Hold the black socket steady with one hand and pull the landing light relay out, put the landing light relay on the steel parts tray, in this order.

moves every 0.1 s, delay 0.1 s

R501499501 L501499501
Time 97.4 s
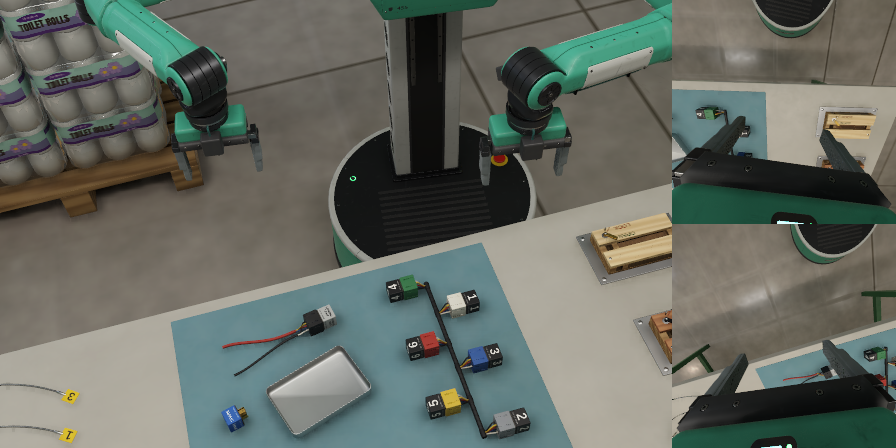C552 R431775499501600499600499509110e378735575 L557781490500600500600500510110e633741540

R501499499500501500500 L498500500501498500500
R503500497501503500500 L493501499502495500500
R504502493503505501500 L488502497503491501500
R505503490504507501497 L483502494505488501496
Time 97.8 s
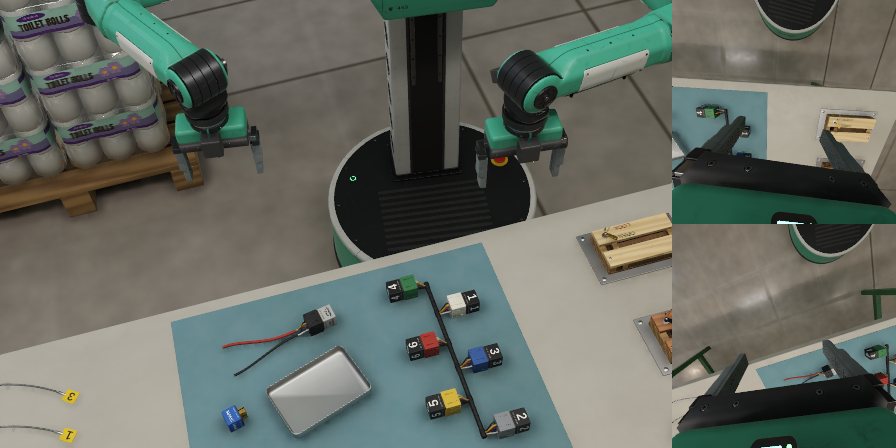C552 R431776498500600501600500505110e380734572 L554781489500600503599500517110e630741538

R507503486505509500500 L479503492506485502500
R508503484505510500493 L477504492506483502494
R508504483506511500500 L476504492506483503500
R509505483506512500494 L476504491505483503494
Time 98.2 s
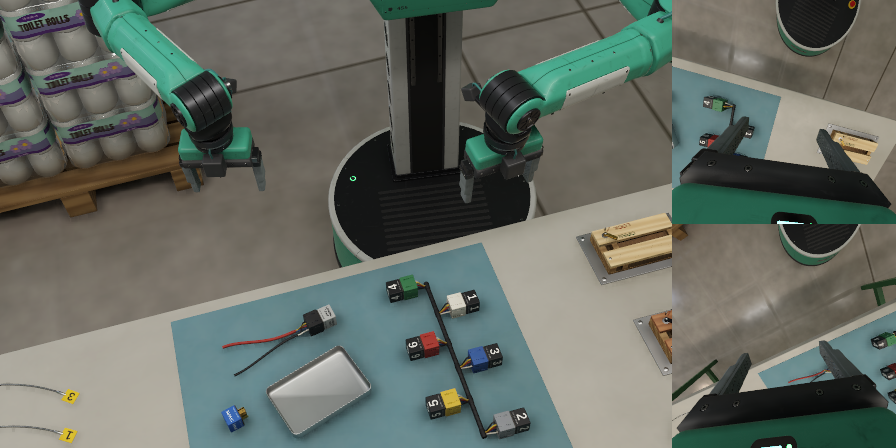C552 R434778490502600510600499491100e385734564 L544783485496599512592499539100e619743535

R509505483506512500500 L475504491505483504500
R509505482505512500494 L475504491505483504494
R510505482505512499500 L475504491505483504500
R510505482506512498494 L475505491505483505494
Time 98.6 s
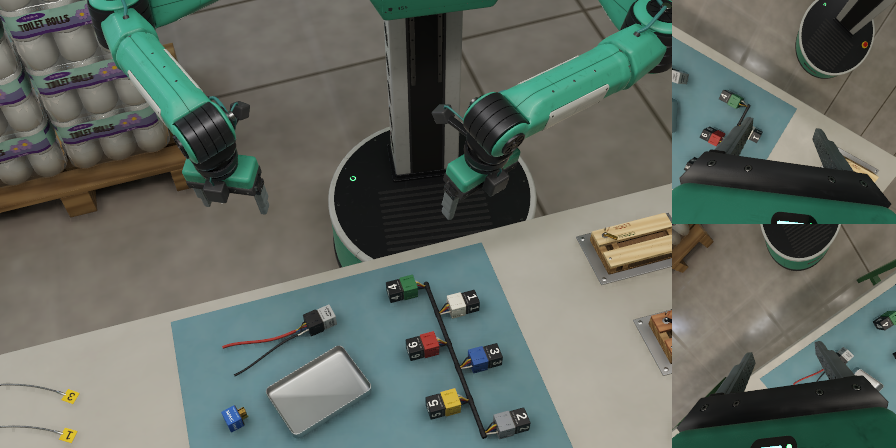C552 R438781481506598519596500471083e392734554 L531785480485597518577500564082e609745532

R510505482506512498500 L475505491505482505500
R511506483505512499494 L476505491504483505495
R511507483505512498500e521500481 L475505491504483506500
R510507483505512498494e522501481 L475505490504483506494
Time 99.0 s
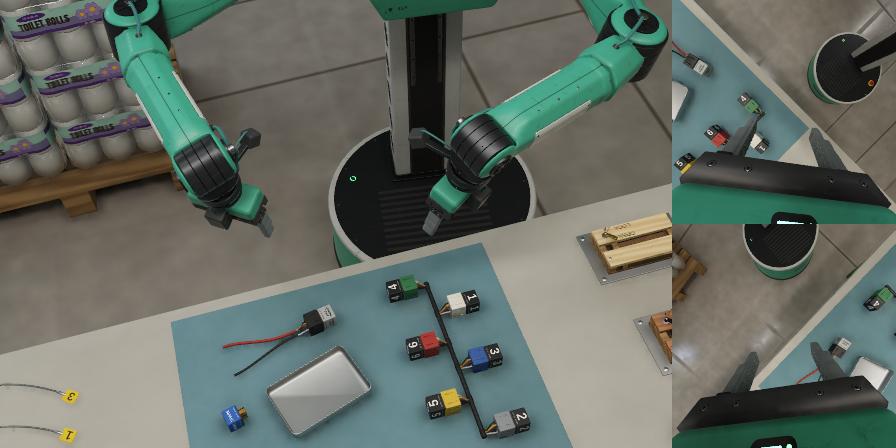C552 R441784474513596526590500456076e400735546 L521788477475595520561499580077e600748531

R510506483505512497500 L475505489503483506500
R512507483505511497494 L474505490502483506494
R512507483505511497500 L475506490502483506500
R512508484505512497493 L476506489502482507494
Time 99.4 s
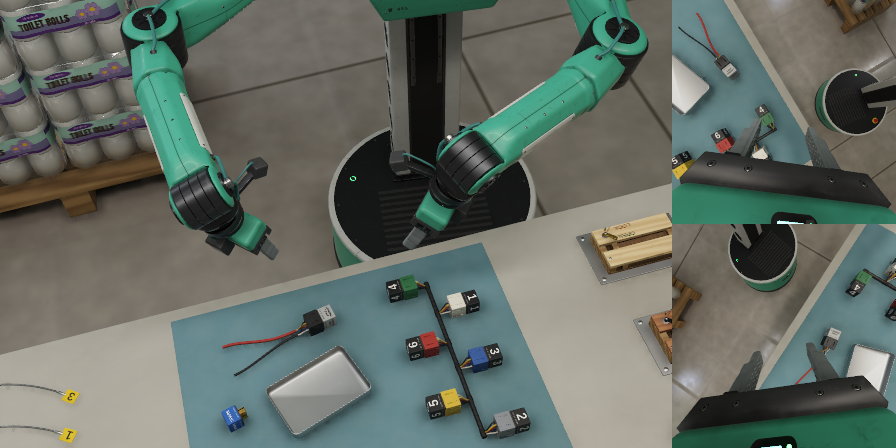C552 R446788465523592531580500440058e409737539 L509791471461591516536499593059e593751531

R512509484504512496500 L476506489502482507500
R512510484504512496496 L476506489501483507495
R512510485504512496500 L476507489500483507500
R513510485504512496500 L476507489500483507500
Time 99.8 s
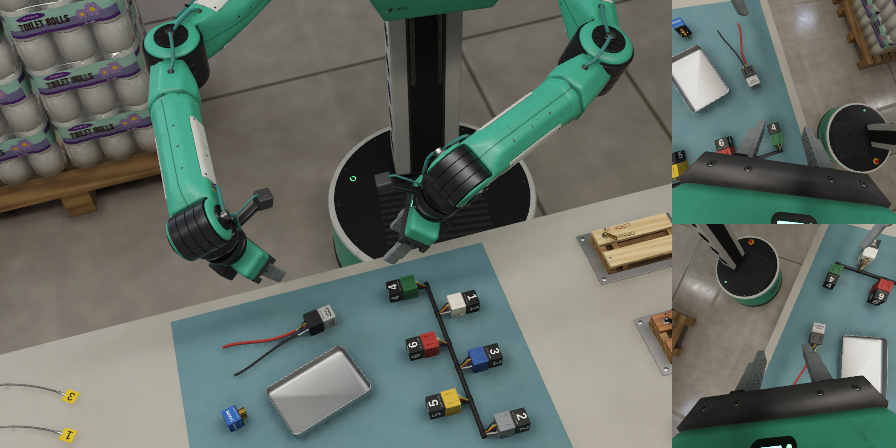C552 R451793457535588532568500426053e418741533 L498795466449586506510500599054e589755532

R513511486503512496500 L477507489500483507500
R513512487503512496500 L477509489499483507500
R513514489503512495500 L478510488499482507500
R514514490503512495500 L479510488498482507500
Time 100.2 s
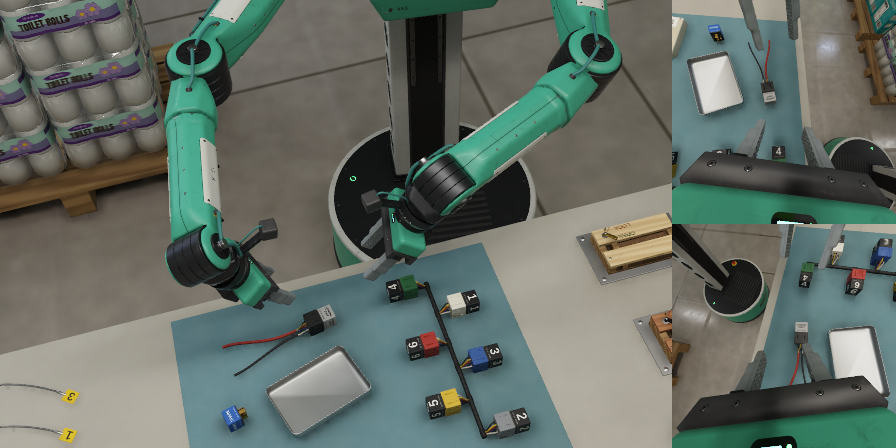C552 R455798451545584530556500417053e426746528 L489798461442581493488500599054e585759532

R513515491503512495500 L479511488498482507500
R513516493503511495500 L479512489498483507500
R512517497502508496500 L481514490498485506500
R511517500 L481518490498489504500
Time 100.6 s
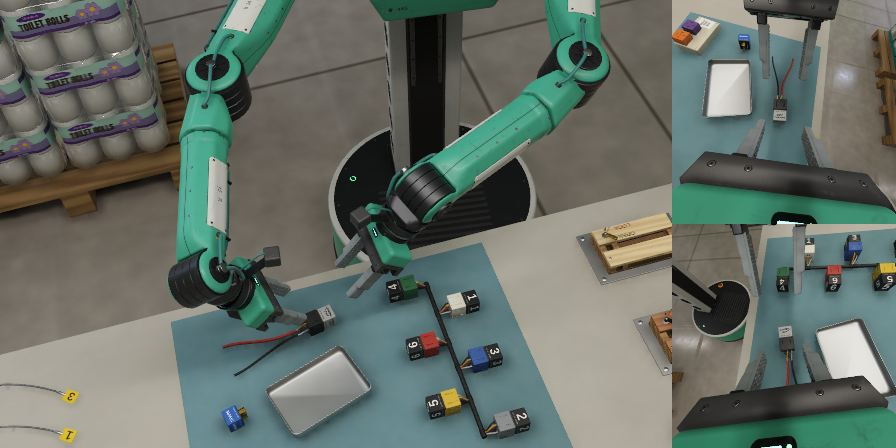C552 R460805447555579526542501409053e432752526 L480804455438575477464499593054e581763534

R510514502499502500500 L484517493498494503500
R507510504499501500500 L489514496
R503505504 L496509499499499500500
L499502501
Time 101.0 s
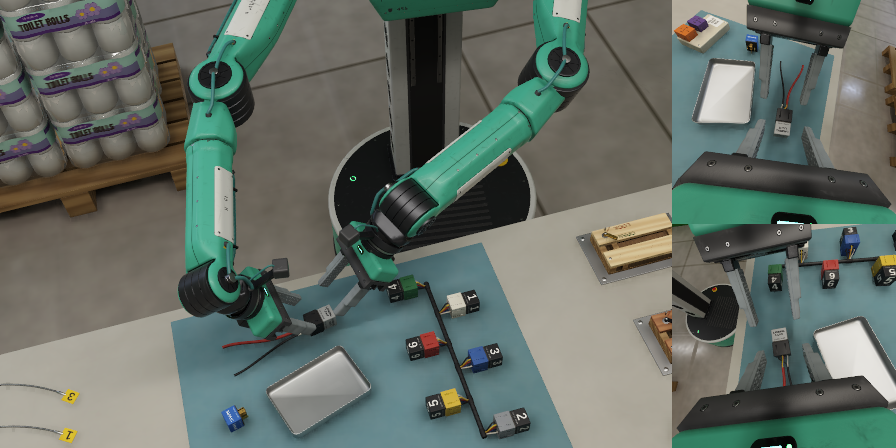C552 R462810447556579525541500409053e432755527 L474811453438573472459500591054e573766535

L502499501
hold
hold
hold
hold
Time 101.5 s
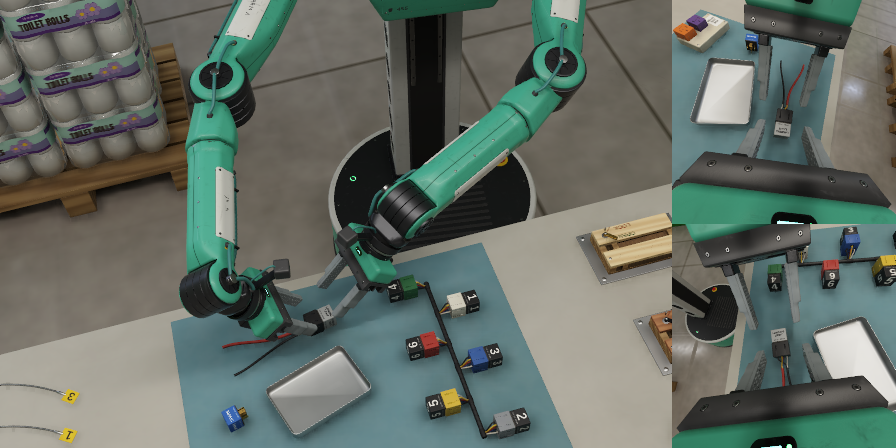C552 R462810447556579525541500409053e433755527 L474811453438573472459500591054e573766535

L502497503
hold
L502497503
R501499503
hold
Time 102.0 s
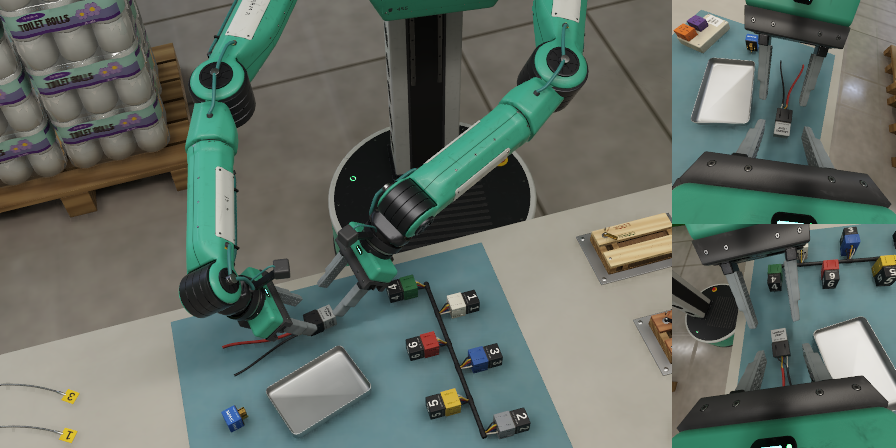C552 R462810447556579525541500409053e433755526 L474810453438573472459500591054e574766535

hold
R503502505 L500503501
R505507508 L499509501
R505513509500499500500 L498515501500499500500
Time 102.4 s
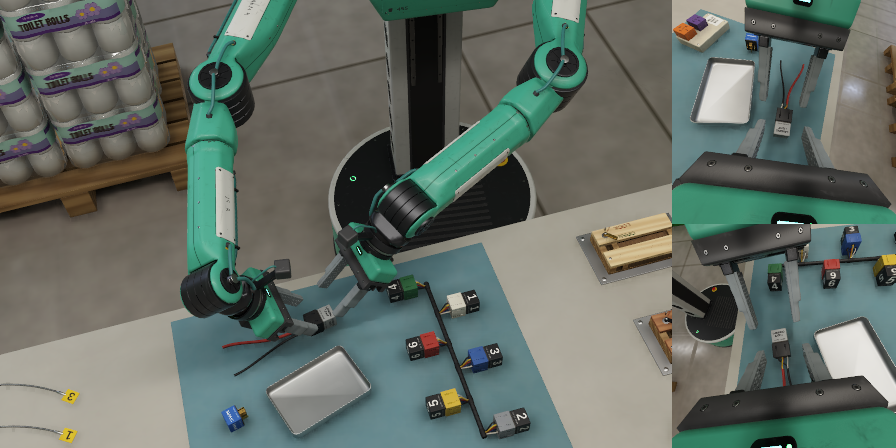C552 R463812448556579525541500409053e431756527 L474812453438573472459500591054e573767536

R504516509 L498518501
R505516507 L499518501
R504514505 L500516501
R503512505 L500512502
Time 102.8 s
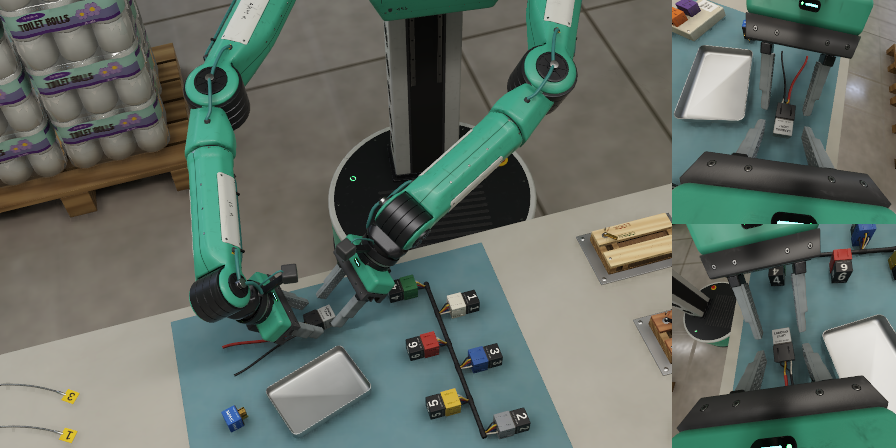C552 R465819450556579525542500409053e430759528 L473820452438573472458500591054e569770537

R502509504500500500487 L501509502
R501505503 L501506502
R501503503 L501503502
R501501503
